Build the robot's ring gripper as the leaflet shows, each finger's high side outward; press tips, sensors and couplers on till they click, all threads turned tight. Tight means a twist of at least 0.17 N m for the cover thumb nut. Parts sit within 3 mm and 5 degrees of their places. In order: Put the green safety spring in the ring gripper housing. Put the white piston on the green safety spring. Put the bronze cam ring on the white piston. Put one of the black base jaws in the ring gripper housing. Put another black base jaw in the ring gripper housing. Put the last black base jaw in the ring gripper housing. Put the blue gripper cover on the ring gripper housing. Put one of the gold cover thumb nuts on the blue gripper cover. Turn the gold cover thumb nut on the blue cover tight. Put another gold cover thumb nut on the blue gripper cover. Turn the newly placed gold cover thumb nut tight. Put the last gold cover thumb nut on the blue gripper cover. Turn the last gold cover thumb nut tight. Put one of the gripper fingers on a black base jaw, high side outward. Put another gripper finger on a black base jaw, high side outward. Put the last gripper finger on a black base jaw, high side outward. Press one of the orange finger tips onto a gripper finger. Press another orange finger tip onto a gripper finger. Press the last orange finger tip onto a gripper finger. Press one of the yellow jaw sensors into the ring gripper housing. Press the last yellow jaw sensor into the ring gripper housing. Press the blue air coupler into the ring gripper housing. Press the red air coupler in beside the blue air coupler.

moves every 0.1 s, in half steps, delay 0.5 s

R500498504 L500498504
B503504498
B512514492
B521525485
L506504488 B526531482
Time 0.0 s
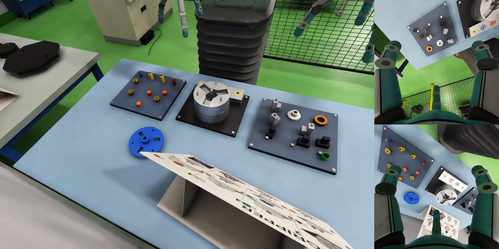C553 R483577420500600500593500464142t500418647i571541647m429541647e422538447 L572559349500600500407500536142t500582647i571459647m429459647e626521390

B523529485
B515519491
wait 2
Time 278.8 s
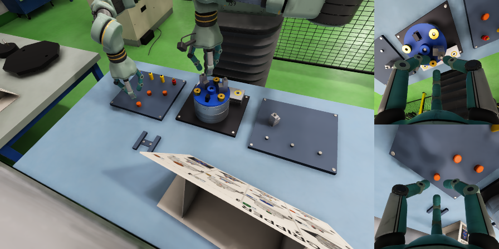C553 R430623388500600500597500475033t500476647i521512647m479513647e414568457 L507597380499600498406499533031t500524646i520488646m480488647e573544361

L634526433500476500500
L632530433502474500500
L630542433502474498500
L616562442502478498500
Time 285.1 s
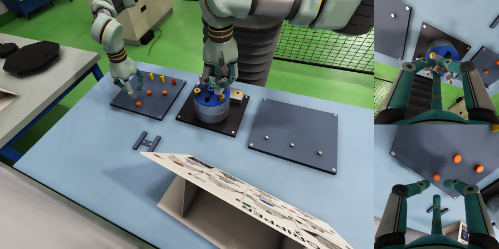C553 R430623388500600500597500475033t500476647i521512647m479513647e414567457 L505598363501600500416501446013t500515646i510493645m486492646e573549360

hold
hold
Lt499488494i493505496m512511492
hold
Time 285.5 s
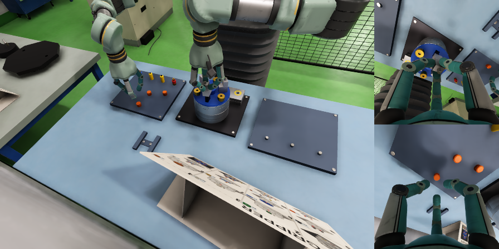C553 R430623388500600500597500475033t500476647i521512647m479513647e414567457 L501602364500600500418500442013t500515646i510493645m486492646e570552360

L506498500
hold
hold
L504496502
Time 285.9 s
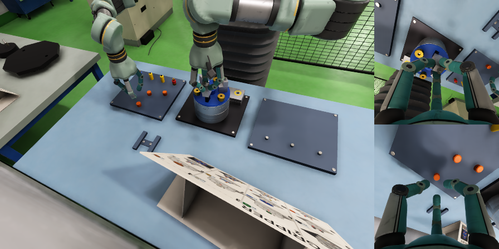C553 R430623388500600500597500475033t500476647i521512647m479513647e414567457 L500602364500600500418500442013t500515646i510494645m486492646e570552360

L504496502
Lt499488494i494504497m512512492
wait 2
L504498500500500502500
L504500500
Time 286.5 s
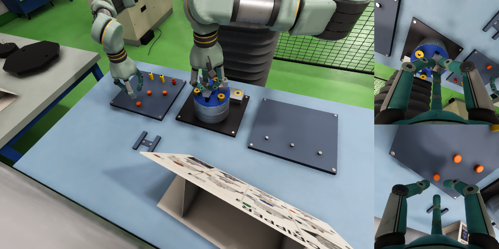C553 R430623388500600500597500475033t500476647i521512647m479513647e414567457 L501602364500600500418500442013t500515646i510494645m486492646e571552360

L506500500502502504500
L506500500504502504500
L506500500504502506500
L506502500
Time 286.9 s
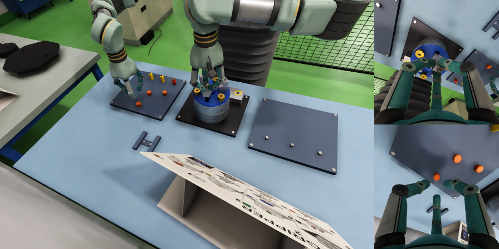C553 R430623388500600500597500475033t500476647i521512647m479513647e414567457 L501602364500600500418500442013t500515646i510493645m486492646e571552360

L506502500502502506500
L504502500502504504500
L504504500502502504500
L504506500
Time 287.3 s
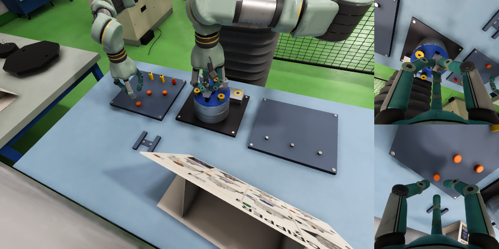C553 R430623388500600500597500475033t500476647i521512647m479513647e414567457 L501603364498600501418499443013t500515646i510493645m486492646e572553359

L504512500
L504518502t499488494i495504497
L504524502
L502526502t499488494
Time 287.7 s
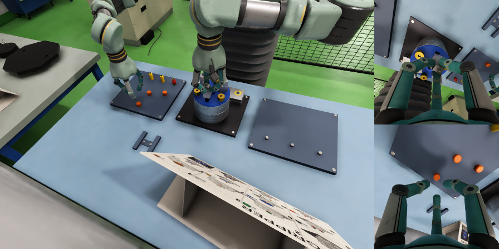C553 R430623388500600500597500475033t500476647i521512647m479513647e414567457 L501604364496600503417498444013t500515646i510493645m486492646e574555359

L502520502
hold
hold
hold
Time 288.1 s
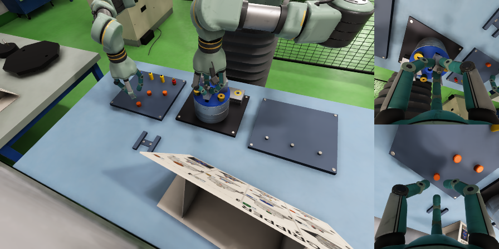C553 R430623388500600500597500475033t500476647i521512647m479513647e414567457 L501607364495600503417498444013t500515646i510494645m486492646e574557359

hold
R504516500t500501500i499499500m501499500 Lt499491496i496503498m509509494
R504538500500498500500t500505499i494497498m506496498 Lt500497498i499501499m503503498
R504564500t500501500i499500500m501499500 Lt500501500i501500500m499500500
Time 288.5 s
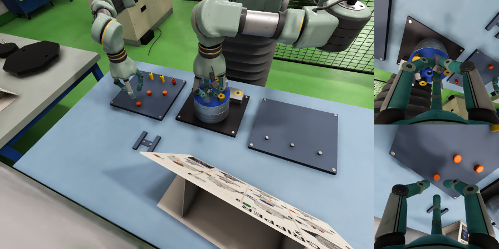C553 R430623388500600500597500475033t500476647i521512647m479513647e414567457 L501609364495600503417498444013t500515646i510494645m486492646e574559359

R502578502 Lt500502500i502499500m498499500
R502574502i501501501 Lt500503500i503498500m497499500
R502560502 Lt500504500i504498500m497498500
R502536502 Lt500510500i510494501m491495500
L504494500i510495501m493496500
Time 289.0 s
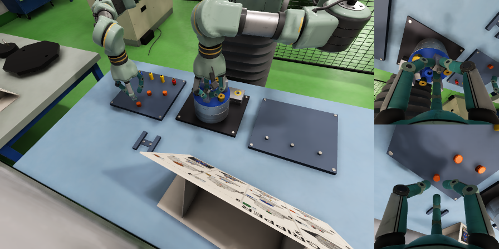C553 R430630388500600500597500475027t500478646i518511646m482511646e415570457 L501609364495600503417498444016t500516646i511493645m485491646e574559359

L504476500i508496501m495497501
L510458502
L538450503
L572456501
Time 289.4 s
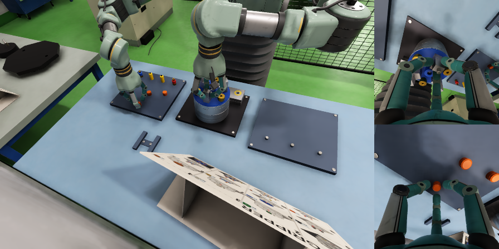C553 R430639388500600500597500475029t500477647i519512647m480511647e416576457 L501609364495600503417498444031t500524646i518489646m479488646e574559359

L608466500498500498500t500500501
L634476501
L646482502498502496500
L652486502e636502495
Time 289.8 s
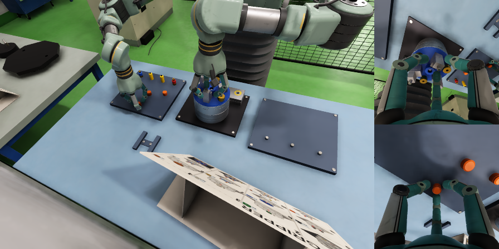C553 R430640388500600500597500475029t500477647i519512647m480511647e416576457 L502605364495600503417498444039t500528646i524487647m476486647e575556358

L652488502500500496500
R502498502 L652488502500500496500
L652488502498500496500
L652488502498500496500
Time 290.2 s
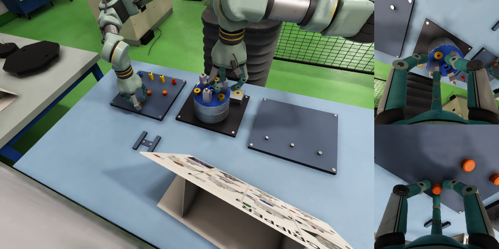C553 R430640388500600500597500475029t500477647i519512647m480511647e416576457 L523600363496600502417498444040t500528647i524486647m476486647e592553356

L650490504498500496500
L644494504
L620504503500500496500
L590510503500500496500
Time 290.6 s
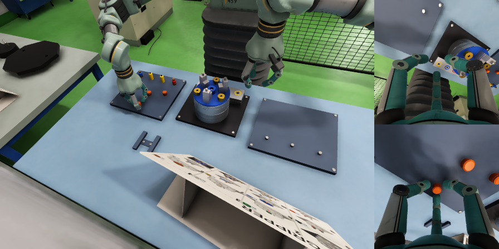C553 R430640388500600500597500475029t500477647i519512647m480511647e416576457 L546599363497600501417498444040t500528647i524486647m476486647e614553357

L554512502
hold
L510502502
hold
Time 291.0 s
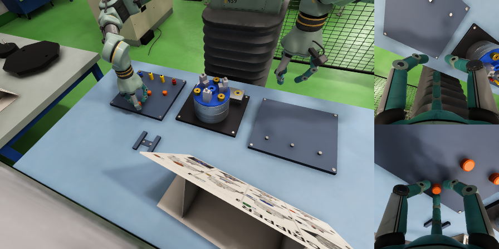C553 R430640388500600500597500475029t500477647i519512647m480511647e416576457 L568599364499600500417499444040t500528647i524486647m476486647e636552364

hold
hold
hold
hold
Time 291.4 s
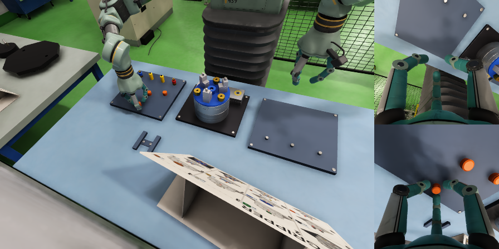C553 R430640388500600500597500475029t500477647i519512647m480511647e416576457 L572600363500600500417500444040t500528647i524486647m476486647e642553367

L498498504
hold
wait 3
Rt500505500i495497500m505497500
hold
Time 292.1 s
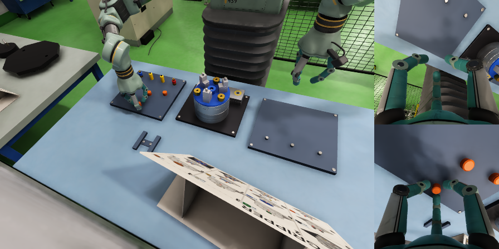C553 R430640388500600500597500475029t500477647i519512647m480511647e416576457 L572600364500600500417500444040t500528647i524486647m476486647e642553367

Rt500505500i495497500m505497500
Rt500502499i497498498m503498498
Rt500508497i490494495m510494495
Rt500503499i496497498m504498498
Rt500508496i490494495m510494495
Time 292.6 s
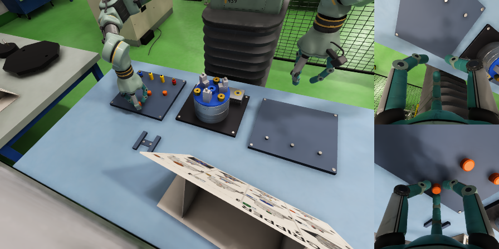C553 R430640388500600500597500475020t500481647i515509647m484509647e416576457 L572600364500600500417500444040t500528647i524486647m476486647e641553367

Rt500514493i483490490m517490490
Rt500516492i480489488m520489488
Ri481489488m519489488
R502488502i482490489
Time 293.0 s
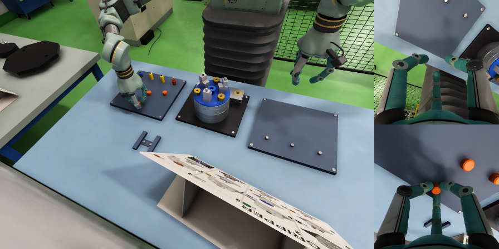C553 R430640388500600500597500475015t500483646i513507646m487508646e416576457 L572600364500600500417500444040t500528647i524486647m476486647e641553367

R504474502t500514493i483490489m518489489
R520454499500502500500m517490489
R546438496500504500500i483491490m517490490
R576426491500508500500t500513493i484491490
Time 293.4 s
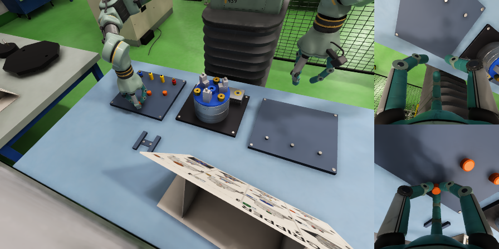C553 R430640388500600500597500475013t500485646i512507645m488507645e416576457 L572600364500600500417500444040t500528647i524486647m476486647e641553367

R602424488500510500500
R619422483500510500500t500513494
R627424483500512500500
R631426483500512500500
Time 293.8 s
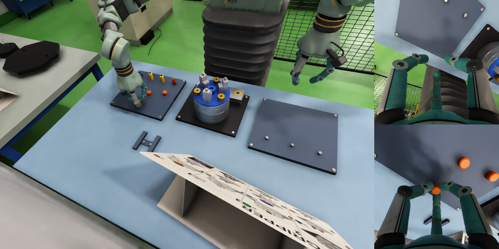C553 R433635388500600500597500474013t500485646i512507645m487507645e416573456 L572600364500600500417500444040t500528647i524486647m476486647e641553367

R632426485500512500500
R632428485500512500500i485491491m516490491
R632426485500512500500
R632426485500512500500t500512494i486492492m515491491
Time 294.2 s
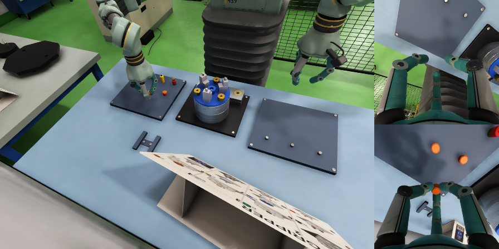C553 R449623385500600500595500469013t500484646i512507645m487507646e419569449 L572600364500600500417500444040t500528647i524486647m476486647e641553367

R632426485500512498500
R632428485500512498500t500511495m514491492
R632428485500512498500i487492493
R632428485500510500500i487493493m514492492
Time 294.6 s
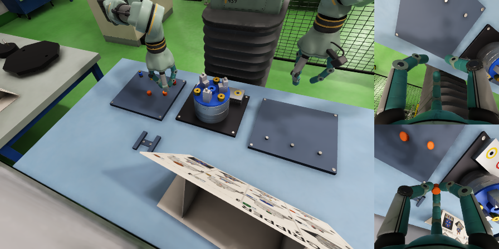C553 R472611382499600500593500462013t500484646i512507645m487507646e426564437 L572600364500600500417500444040t500528647i524486647m476486647e641553367

R632430485500512500500
R628448485500512500500t500510495i488493493m513492492
R616482488500510500500m512492493
R590516493500508500500
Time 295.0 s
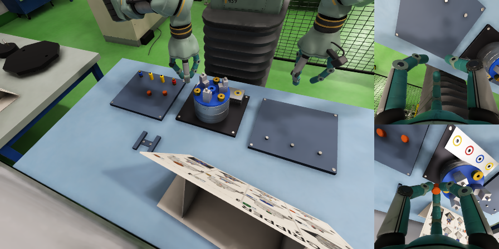C553 R492600379500600500590500456013t500484646i512507646m487507646e437558424 L572600364500600500417500444040t500528647i524486647m476486647e641553367

R556538496
R526540499
Ri489494494
R502512504500500498500
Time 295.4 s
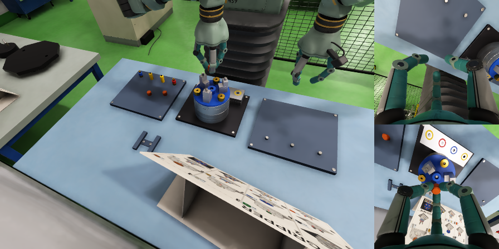C553 R512593376499600500587501451013t500484646i512507646m487507646e453553413 L573600364500600500417500444040t500528647i524486647m476486647e641553367

hold
hold
hold
hold
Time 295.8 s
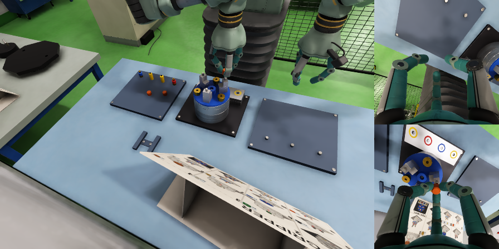C553 R517599376499600500586501450013t500484646i512507646m487507646e458557410 L572600364500600500417500444040t500528647i524486647m476486647e641553367

hold
hold
R494498504
hold
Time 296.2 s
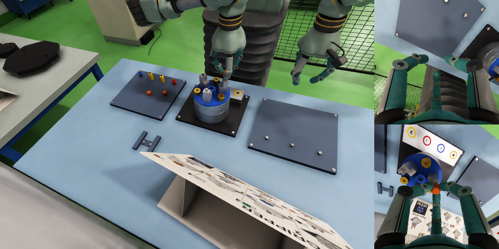C553 R517599376500600500587500450013t500484646i512507646m487507646e458558410 L572600364500600500417500444040t500528647i524486647m476486647e641553367

hold
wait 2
R500502502t500516492i481489488m520488487
R502506502500498500500t500523486i473484479m528484478
R502508502500488500500m528483478
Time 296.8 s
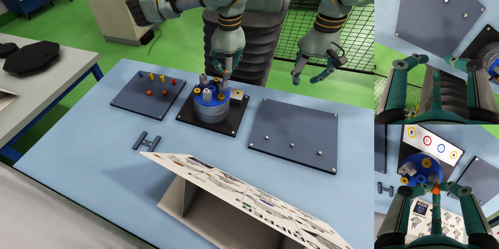C553 R516599376500600500587500450013t500484646i512507646m487507646e457558410 L572600364500600500417500444040t500528647i524486647m476486647e641553367

R500510502500478500500t500523486i473484479
R500510504500466500500m528483478
R498510504500458500500
R498510504498454500500
R498510504498454500500
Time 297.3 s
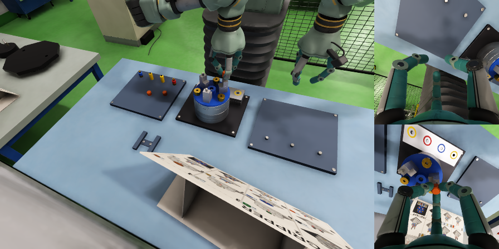C553 R517600376500600500587500451012t500485646i511507645m488507645e458558410 L572600364500600500417500444040t500528647i524486647m476486647e641553367

R500514504500466500500
R498516504e502516500 Le496502498
R500518502500492500500
R498522502
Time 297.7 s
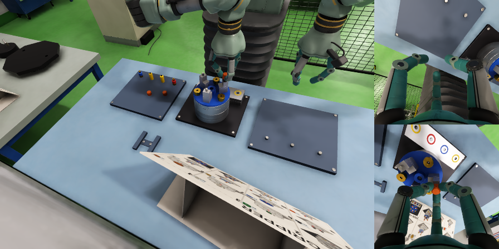C553 R517602376500600500595500469012t500485645i511507645m488507645e457558410 L572600364500600500417500444040t500528647i524486647m476486647e641553367

hold
L498498500
R498510502
R498502502
